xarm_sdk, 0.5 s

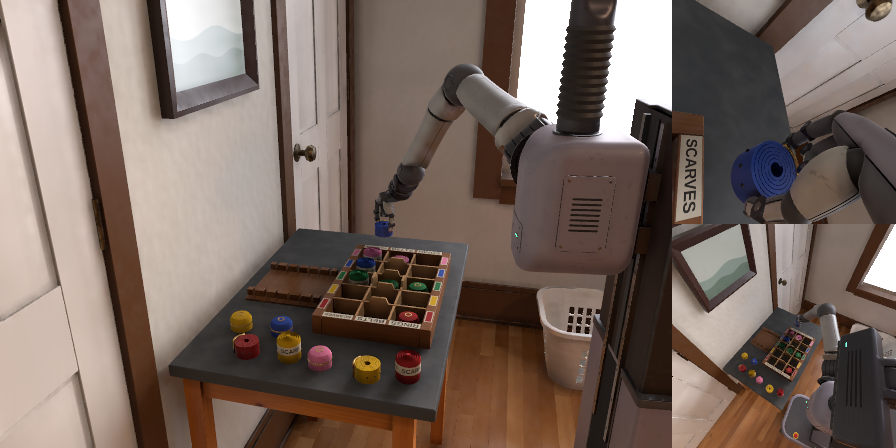R 378 -601 95, 1 -1 -100, 61 -79 1, 32, tips 13 9 105, 13 70 106, 5 37 56, -8 34 50. Base. Camera 281 902 679, 14 -92 -36, -99 -15 -2
arm.set_servo_cartesian([377.7, -601.2, 94.5, 179.4, -0.2, 37.4])
arm.set_gripper_position(340)
arm.move_thumb(12.5, 8.6, 104.7)
arm.move_index(13.0, 70.2, 105.5)
arm.move_middle(5.4, 36.9, 55.6)
arm.move_ring(-8.5, 34.2, 49.5)
base.move(0.0, 0.0, 0.0)

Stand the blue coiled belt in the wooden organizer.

arm.set_servo_cartesian([348.2, -467.6, 101.9, 179.8, 0.0, 36.9])
arm.set_gripper_position(187)
arm.move_thumb(13.6, 26.4, 102.7)
arm.move_index(13.6, 53.6, 103.7)
arm.move_middle(5.4, 37.9, 52.8)
arm.move_ring(-8.5, 35.6, 46.8)
